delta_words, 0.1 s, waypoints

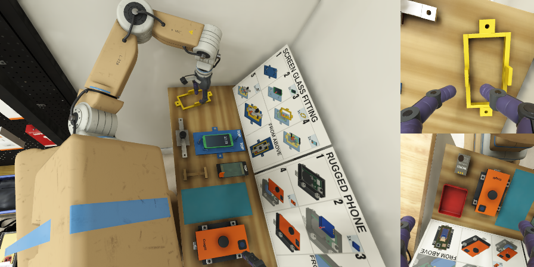R 185 489 -101, 0 100 0, -36 0 93, 126, tips 0 -74 146, 0 74 147. L 84 722 537, 0 100 0, -42 0 91, 29, tips 0 24 146, 0 -22 147. Base. Camera 792, 11 89 45, 99 -12 0

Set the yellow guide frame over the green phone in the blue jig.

R right 0 tipaway 0 L down 4 near 1 cw 1 close 8t500495499i500506498 B500500500
